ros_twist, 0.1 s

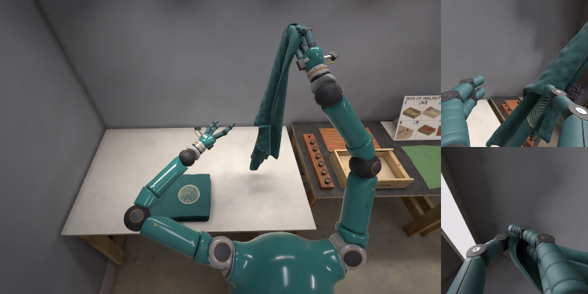R 576 -33 895, 86 27 42, 45 -3 -89, 0, tips 0 -7 145, 12 -1 145, -12 5 147. L 589 200 476, 70 -70 15, -66 -54 53, 100, tips 0 59 146, 12 -58 147, -12 -58 147. Base. Camera -168 229 1201, 65 -1 -76, -2 -100 -1

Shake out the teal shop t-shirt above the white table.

right_twist: {linear: {x: 0.000, y: 0.000, z: 0.000}, angular: {x: 0.00, y: 0.00, z: 0.00}}
right_gripper: {position: 0.000}
right_thumb: {thumb_x: 0.000, thumb_y: 0.000, thumb_z: 0.000}
right_index: {index_x: 0.000, index_y: 0.000, index_z: 0.000}
right_middle: {middle_x: 0.000, middle_y: 0.000, middle_z: 0.000}
left_twist: {linear: {x: 0.030, y: -0.024, z: 0.016}, angular: {x: -0.49, y: 0.25, z: -0.40}}
left_gripper: {position: 0.100}
left_thumb: {thumb_x: 0.000, thumb_y: 0.000, thumb_z: 0.000}
left_index: {index_x: 0.000, index_y: 0.000, index_z: 0.000}
left_middle: {middle_x: 0.000, middle_y: 0.000, middle_z: 0.000}
cmd_vel: {linear: {x: 0.000, y: 0.000}, angular: {z: 0.00}}
